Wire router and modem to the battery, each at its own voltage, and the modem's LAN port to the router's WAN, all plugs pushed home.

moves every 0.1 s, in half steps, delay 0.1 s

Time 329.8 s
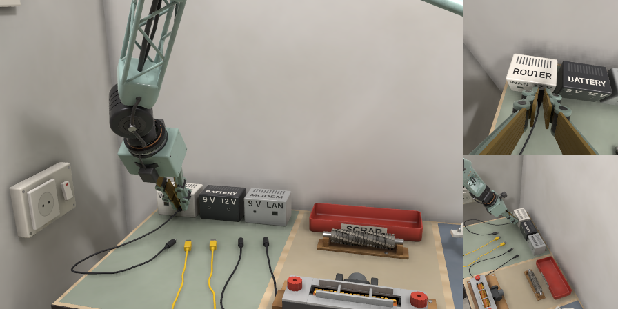C518 R463621537517580557596500472011e496465425

hold
R500500502500500500510
R500500502500500500508
hold
R500500500
hold
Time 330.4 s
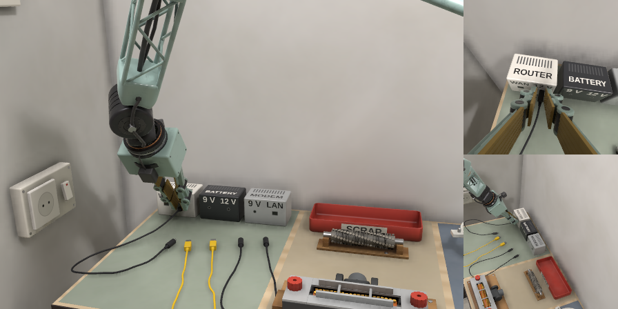C518 R463621537517580557596500472020e495465425

R499504496
R499506492500502500500
R499504492502502500480
hold
hold
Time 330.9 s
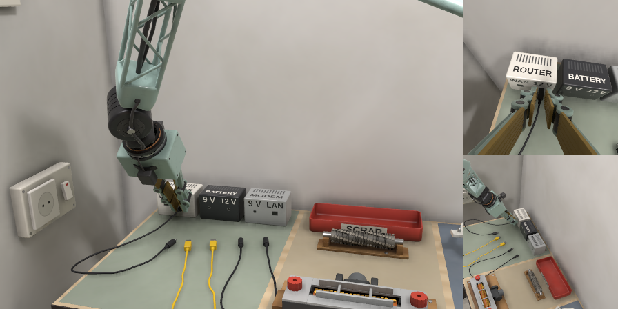C518 R463621536517580558596500471012e494465424

R500500500
hold
hold
R503500506
R505500513
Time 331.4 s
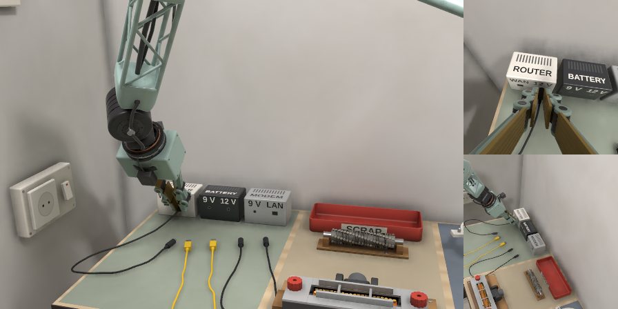C518 R463621536517580558596500471011e495465424

R505500517
R506500521502500500500
hold
R504500520
R503500514
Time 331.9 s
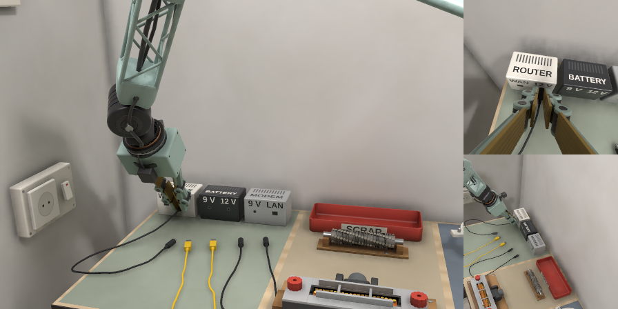C518 R463621536517581556596500471011e495465425

R501500506
R500500502
R500500498
hold
R502498498
